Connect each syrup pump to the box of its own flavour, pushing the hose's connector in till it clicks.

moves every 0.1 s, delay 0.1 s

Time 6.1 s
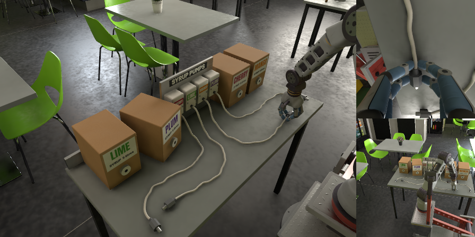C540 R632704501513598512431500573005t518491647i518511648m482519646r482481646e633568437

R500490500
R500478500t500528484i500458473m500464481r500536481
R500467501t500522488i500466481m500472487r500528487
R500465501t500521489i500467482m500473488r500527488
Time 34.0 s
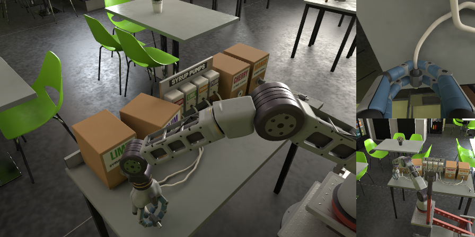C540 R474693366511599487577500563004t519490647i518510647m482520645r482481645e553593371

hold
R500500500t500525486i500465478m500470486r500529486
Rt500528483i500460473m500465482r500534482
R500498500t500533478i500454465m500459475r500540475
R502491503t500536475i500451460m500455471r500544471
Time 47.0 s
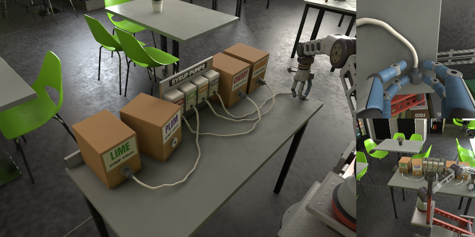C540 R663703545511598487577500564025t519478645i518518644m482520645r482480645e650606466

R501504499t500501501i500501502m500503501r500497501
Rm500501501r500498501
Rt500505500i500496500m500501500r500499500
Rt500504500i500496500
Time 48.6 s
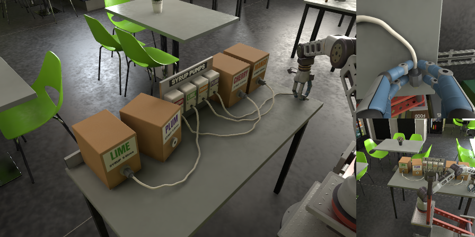C540 R663704545511599487577500564006t519489648i518511648m482524647r482476646e650606466

Rt500519491i500474486m500475491r500525491
Rt500532479i500456468m500457476r500543476
Rt500540470i500448453m500450463r500551463
Rm500450464r500549464
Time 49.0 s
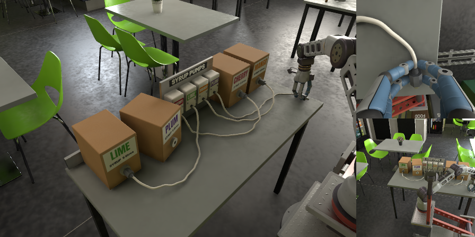C540 R663704545511599487577500564004t518491647i518511647m482520645r482481645e650606466

Ri500448454
Rt500538472r500548466
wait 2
R500490500
R500478500
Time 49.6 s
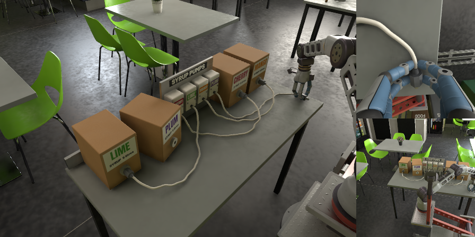C540 R663704545511598487577500564004t518491646i518511647m482520645r482482645e650605466

R500466501t500536474i500450458m500453468r500546469
R500465500t500531480i500455467m500459476r500540477
R500475500t500532479i500454466m500458475r500541476
Rt500535475i500451460m500454470r500545471
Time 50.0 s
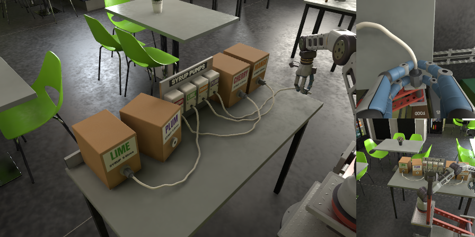C540 R663691545511599487577500564004t518491647i518511647m482520646r482481645e650600463

Rt500538472i500448454m500450465r500548466
hold
R499498500
R497491498500499500500
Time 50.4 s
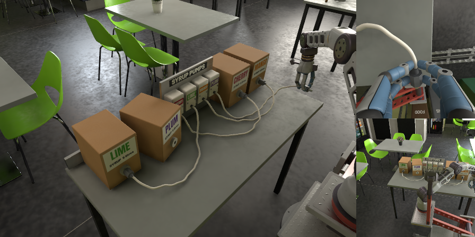C540 R663690545511598487577500564004t518491646i518511647m482520645r482482645e650600464

R492482493500497500500
R479474482500489500500
R465471470500481500500
R456473462500473500500
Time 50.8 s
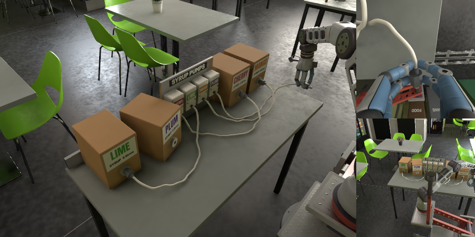C540 R655681538513599489567500574004t519491646i518511647m482520645r482482645e645588457

R454480460500468501500t500536474i500449458m500453468r500546469
R452485459500465501500i500449457
R451488458499464501500t500538472i500447454m500451465r500548466
R451490458499464500500
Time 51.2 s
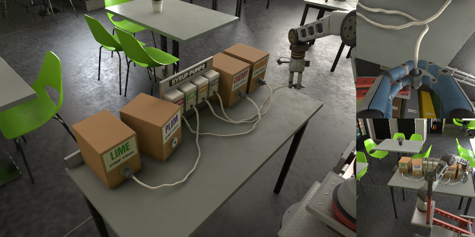C540 R636674522516599496526499596004t519491646i518511647m482520645r482481645e635571441

R451493458499465501500
R450494458499465501500
R451496458499465501500
R450497458499464501500
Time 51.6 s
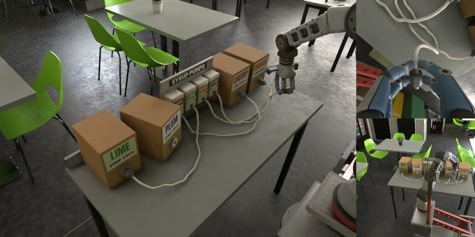C540 R615672506516599504477500597004t519491646i518511647m482520645r482482645e627561426

R451498459499464501500
R450498459499465501500
R451499459499465501500
R451500459499465501500
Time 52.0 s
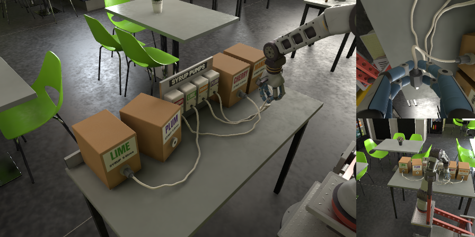C540 R595671489512599511433500574004t519491646i518511647m482520645r482482645e621555414

R451501460498465501500
R450502460498465501500
R450504460499465501500
R450504460499465501500
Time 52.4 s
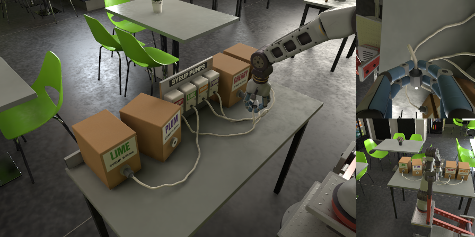C540 R574672473505599514406500533004t519491646i518511647m482520645r482482645e616553405

R450505461500465500500
R450506462500465500500
R450507462499465500500
R450508463499465500500
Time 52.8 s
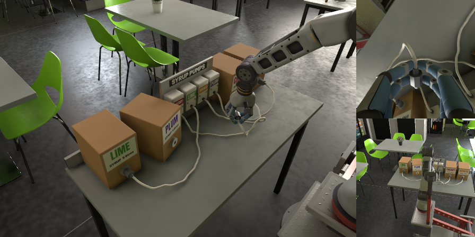C540 R554674458499599515401501484004t519491646i518511647m482520645r482482645e609553400

R449510464499465501500
R449512465499465501500
R449514466499465500500
R447517468499466500500
